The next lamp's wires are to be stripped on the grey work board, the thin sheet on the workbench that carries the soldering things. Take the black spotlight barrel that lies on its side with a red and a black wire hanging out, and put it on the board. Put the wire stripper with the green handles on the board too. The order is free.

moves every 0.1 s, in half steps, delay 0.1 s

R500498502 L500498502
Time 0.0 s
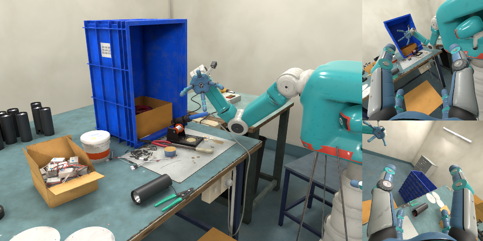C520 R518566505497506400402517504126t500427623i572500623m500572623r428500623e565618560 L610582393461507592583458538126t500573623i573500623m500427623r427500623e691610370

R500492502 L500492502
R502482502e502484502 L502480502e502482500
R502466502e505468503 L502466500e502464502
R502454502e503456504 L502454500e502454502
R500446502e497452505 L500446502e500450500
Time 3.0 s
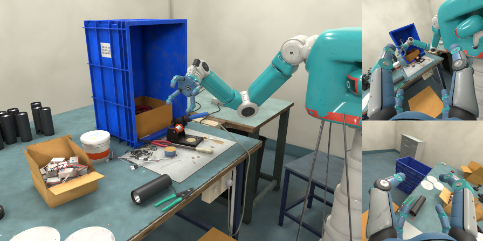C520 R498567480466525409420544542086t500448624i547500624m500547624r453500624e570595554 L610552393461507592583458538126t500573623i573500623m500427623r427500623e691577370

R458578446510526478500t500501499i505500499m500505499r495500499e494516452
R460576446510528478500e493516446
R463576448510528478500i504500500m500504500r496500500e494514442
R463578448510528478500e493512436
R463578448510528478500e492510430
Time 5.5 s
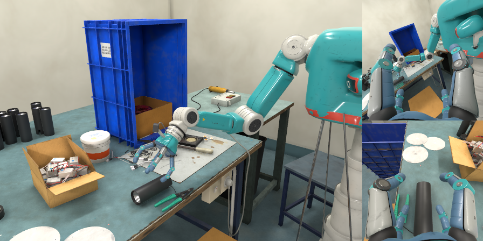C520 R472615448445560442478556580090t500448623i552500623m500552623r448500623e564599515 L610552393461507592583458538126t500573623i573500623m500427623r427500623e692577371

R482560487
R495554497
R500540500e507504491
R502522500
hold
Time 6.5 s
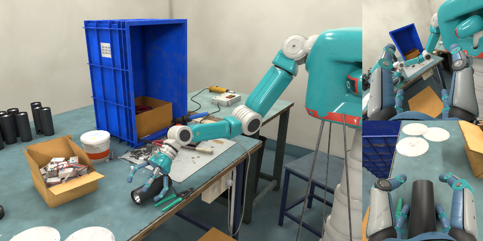C520 R468629445445561442478556580079t500455623i547500623m500547623r453500623e561597510 L610552393461507592583458538126t500573623i573500623m500427623r427500623e692577370

Rt500517500i485500500m500486501r514500501
Rt500507499i485500499m500486500r514500500
Ri488500499m500485499r515500499
hold
hold
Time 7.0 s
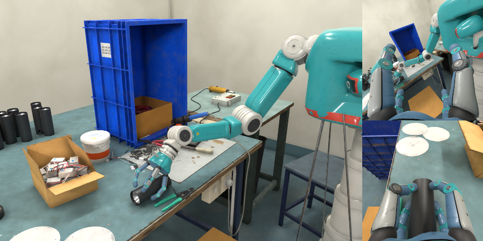C520 R468629445445561442478556580049t500477623i526500623m500539626r461500626e561597511 L610552393461507592583458538126t500573623i573500623m500427623r427500623e692577370

hold
hold
hold
R502494500
hold
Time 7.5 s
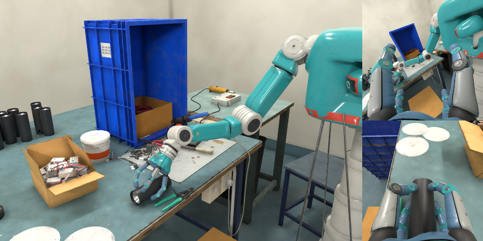C520 R468629445445561442478556580049t500477623i524500623m500539626r461500626e561597510 L610552393461507592583458538126t500573623i573500623m500427623r427500623e692577370

hold
hold
R486492515
R474484527
R472460535
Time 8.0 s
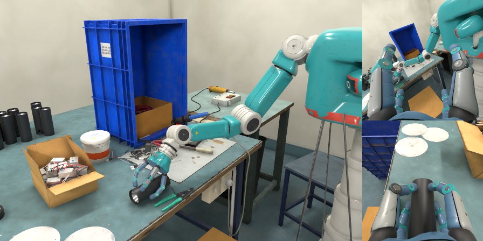C520 R466628447445560442478556580049t500477623i524500623m500539626r461500626e560596511 L610552393461507592583458538126t500573623i573500623m500427623r427500623e692577370

R478440536
R485434531
R492442526
R496464515
Re501500496
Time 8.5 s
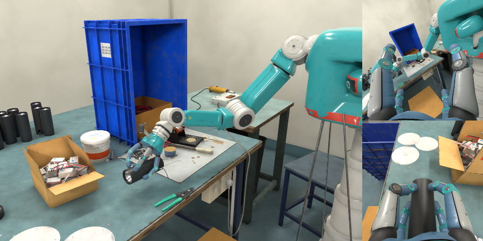C520 R461615454445560442478556580049t500477623i524500623m500539626r461500626e555593517 L610552393461507592583458538126t500573623i573500623m500427623r427500623e692577370

hold
hold
hold
hold
hold
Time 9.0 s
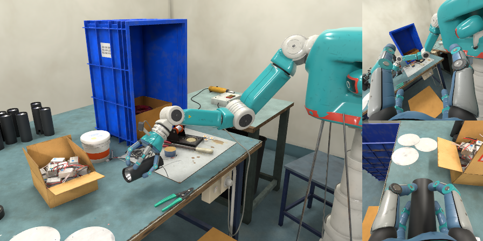C520 R461615454445560442478556580049t500477623i524500623m500539626r461500626e555593516 L610552393461507592583458538126t500573623i573500623m500427623r427500623e692577370

R502498502
hold
hold
hold
R515494530500502500500
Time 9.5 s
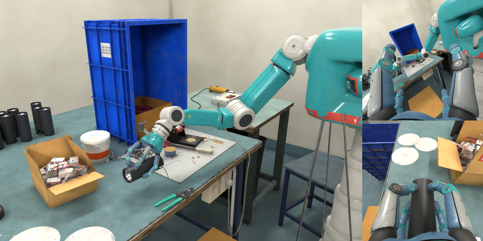C520 R461615454445560442478556580049t500477623i524500623m500539626r461500626e556593516 L610552393461507592583458538126t500573623i573500623m500427623r427500623e692577370

R531494560
R541496582500504500500
R544494590e550528566
R548496591500504500500e554524564
R546496591500504500500e554520566
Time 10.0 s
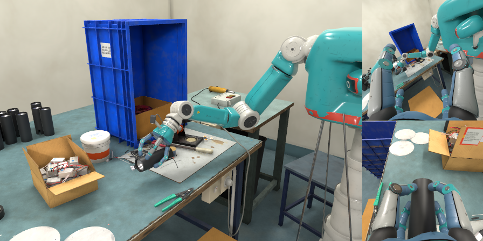C520 R470615473443560444480556580049t500477623i524500623m500539626r461500626e564599529 L610552393461507592583458538126t500573623i573500623m500427623r427500623e692577370

R545504594498504500500e556514565
R543516586498504500500e557512557
R533538563
R521554537
R509552517
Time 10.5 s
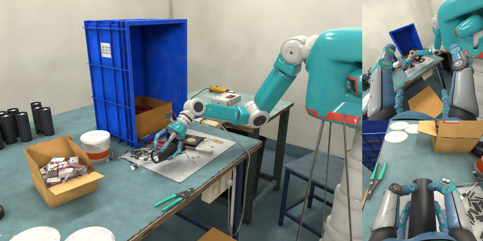C520 R480621494441560446483556581049t500477623i524500623m500539626r461500626e578603544 L610552393461507592583458538126t500573623i573500623m500427623r427500623e692577370

R503538506
R500518502
hold
hold
hold
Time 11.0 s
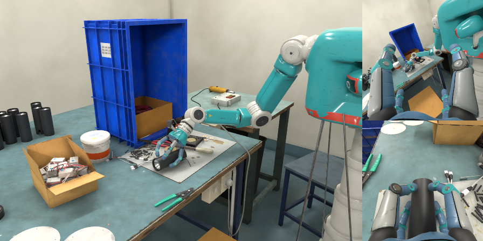C520 R481628495441560445483557581049t500477623i524500623m500539626r461500626e581604545 L610552393461507592583458538126t500573623i573500623m500427623r427500623e692577370

R502494500m500493499r507500499
Rm500499500r501500500
R502494500t500498500i502500500m500501500r499500500
Rt500497500i503500500m500502500r498500500
Rt500495500i505500500m500503499r497500499
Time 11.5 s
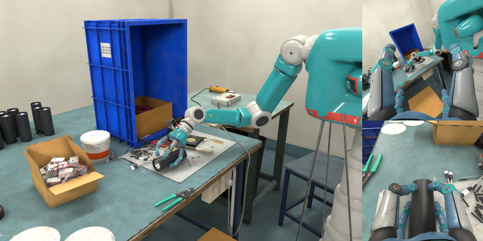C520 R481628495441560446483556581052t500476623i524500623m500542626r458500626e581604545 L610552393461507592583458538126t500573623i573500623m500427623r427500623e692577370

R500496502t500490500i510500500m500504498r496500498
Rt500483500i517500500m500510497r490500497
Rt500480500i521500500m500512497r488500497
Rm500506499r493500499
Rm500500499r500500499
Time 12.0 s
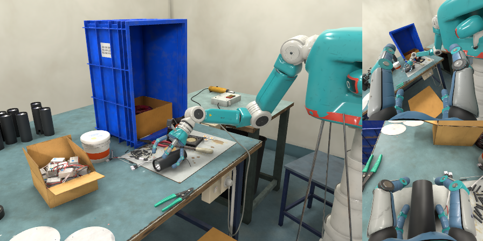C520 R481627495441560446483556581084t500455623i544500624m500552623r448500623e581604545 L610552393461507592583458538126t500573623i573500623m500427623r427500623e692577370

Rt500497500m500497500r503500500
R500484500t500501500i500500499m500496500r505500500
R500456500t500505500i493500500m500495501r505500501
R503432493t500501500i499500500m500498500r502500500e488496500
R508424478t500499500e486498490
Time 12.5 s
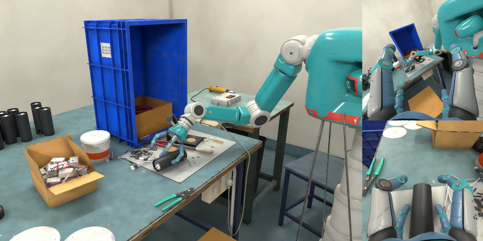C520 R481622495441560446483556581081t500454623i546500623m500548623r452500623e580603546 L610552393461507592583458538126t500573623i573500623m500427623r427500623e692577370

R515438455500498500500
R522472429498496500500
R530502416498496500500i501500500
R531510409498496502500
R531512411498496502500e516516442
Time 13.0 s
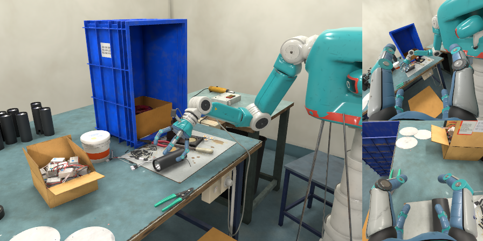C520 R487613478442559444481557580083t500452623i548500623m500548623r452500623e579604540 L610552393461507592583458538126t500573623i573500623m500427623r427500623e692577370

R531514411498494502500e518514440
R530514414
R527512424498496502500
R524510437
R518506450498498500500
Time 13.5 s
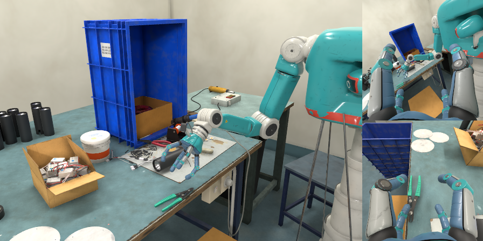C520 R494617456444558441476557578083t500452623i548500623m500548623r451500623e583608525 L610552393461507592583458538126t500573623i573500623m500427623r427500623e692577371

R513502467500498500500
R506500487
hold
hold
R492516489
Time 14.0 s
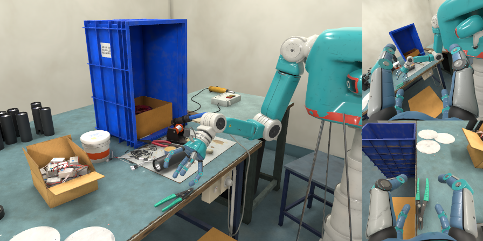C520 R496618450444558440476558578083t500452623i548500623m500548623r451500623e584608521 L610552393461507592583458538126t500573623i573500623m500427623r427500623e692577371

R480536477
R475542472
R475538474
R480528479
R483518485
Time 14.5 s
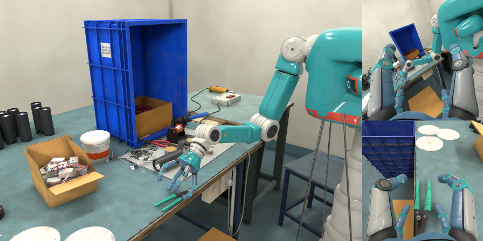C520 R491628443444558440476558578083t500452623i548500623m500548623r451500623e580607517 L610552393461507592583458538126t500573623i573500623m500427623r427500623e692577371

R487510496
R490504504
R492500510
R492500512
R492502512e498500500
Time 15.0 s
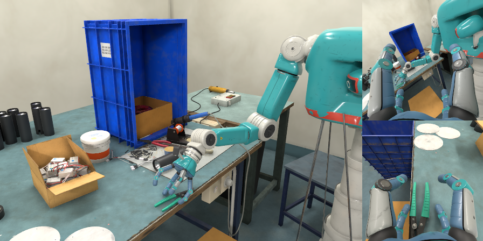C520 R487630443444557440476558578083t500452623i548500623m500548623r451500623e577606515 L610552393461507592583458538126t500573623i573500623m500427623r427500623e692577371

R492504510
hold
R497504505r501500500
R499504504r502500500
hold
Rt500504500i496500500m500496500r501500500
R501508506t500512500i488500500m500488500
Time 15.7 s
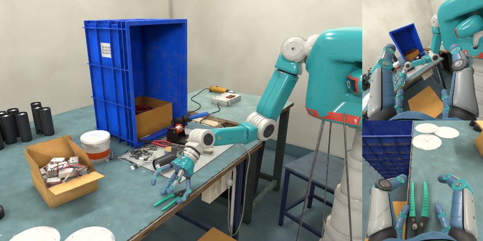C520 R486631444444557440476558578082t500452623i548500623m500548623r450500623e577605515 L610552393461507592583458538126t500573623i573500623m500427623r427500623e692577370

R503512508t500512500i488500500m500488500
R504516510t500512500i488500500m500488500
R502516512t500512500i488500500m500488500
R502518514t500512500i488500500m500488500
R503520516t500512500i488500500m500488500
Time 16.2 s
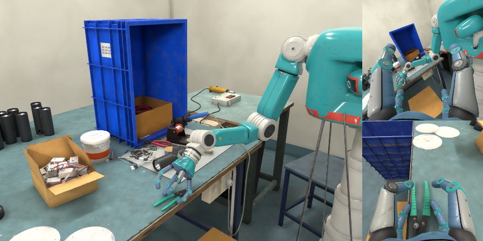C520 R487631444444556439476560577047t500471623i531500623m500531623r454500623e577606516 L610552393461507592583459538126t500573623i573500623m500427623r427500623e692577370

R503520516t500511500i487500500m500497500
R501520516t500501498i497500498m500497498r505500500
R499520516t500501498i496500497m500494497r510500500
R499518518t500503497i494500495m500490496r514500499
R497508519t500504498
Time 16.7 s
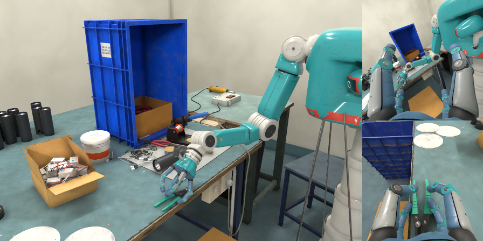C520 R488632443445556438476560576028t500480622i520500621m500521621r460500623e578606516 L610552393461507592583459538126t500573623i573500623m500427623r427500623e692577371

R493494519i496500498m500495498
R493478517
R493462517r511500497
R495438517t500504499i496500499m500496499r515500496
R501426518i495500499r508500498
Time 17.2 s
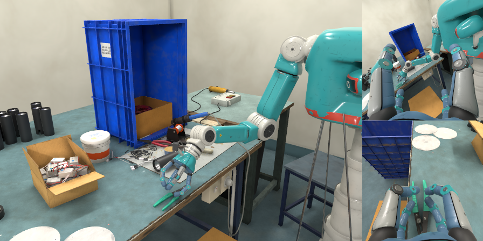C520 R487627446444557440476558578018t500483620i514500618m500515619r469500621e578606517 L610552393461507592583458538126t500573623i573500623m500427623r427500623e692577370

R502436532t500496503i506500504m500505504r499500502e495498519
R502458544t500497504i505500505m500504505r505500503e500500524
R502478532r507500502
Rr510500501
Rt500503499i497500499m500496499r502500499
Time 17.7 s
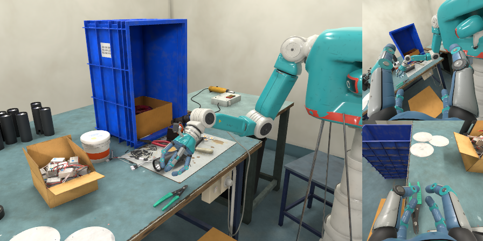C520 R488615454444557440476558578021t500483623i517500623m500517623r477500623e577606522 L610552393461507592583458538126t500573623i573500623m500427623r427500623e692577370

Rt500507497i490500496m500491496r506500497
R502498500t500495500i505500500m500506500r498500500
R505504493500496500500t500484501i516500501m500517501r490500501
R508512486500492500500t500476501i526500502m500526502r480500501
R509516484500490500500t500474501i528500501m500528501r475500501
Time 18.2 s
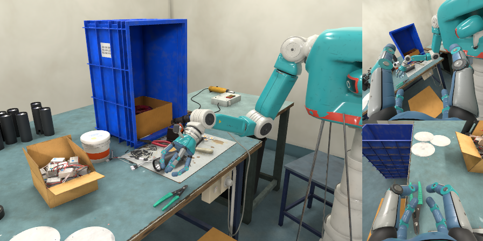C520 R488616452445558439474558578034t500475623i523500622m500523623r475500623e576606522 L610552393461507592583458538126t500573623i573500623m500427623r427500623e692577370

R511518484500490500500t500481500i521500500m500521500r480500500
R511516484500490500500t500489500i513500500r487500500
R512514486500490500500
R507508491m500503500
hold
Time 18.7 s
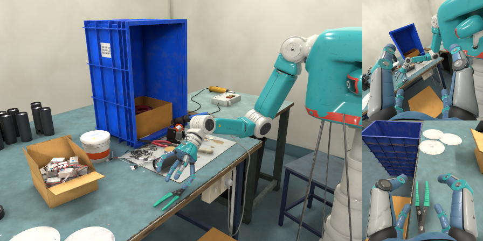C520 R491621448451558435467557575081t500452623i547500623m500547623r452500623e576605523 L610552393461507592583458538126t500573623i573500623m500427623r427500623e692577371

hold
hold
R490514492498496500500
R480532481498494500500
R480534481500494500500
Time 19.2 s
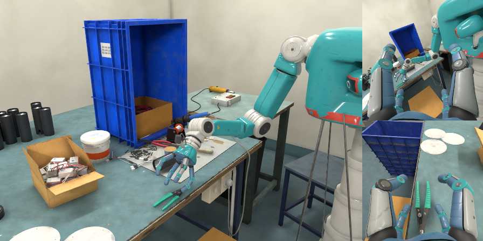C520 R490624446452557433466558574083t500452623i548500623m500548623r452500623e575605523 L610552393461507592583458538126t500573623i573500623m500427623r427500623e692577370

R485526484
R489516494
R490504504
R492500510
R492500510
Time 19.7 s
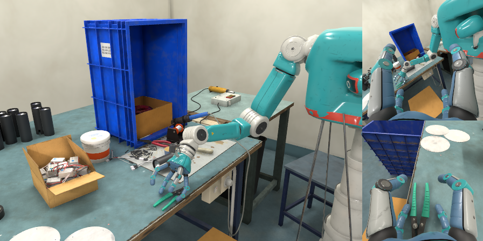C520 R486629444454557432464558573083t500452623i548500623m500548623r452500623e571603520 L610552393461507592583458538126t500573623i573500623m500427623r427500623e692577371

R495502505
R498504502
hold
hold
R503506504t500504500i496500500m500496500r504500500
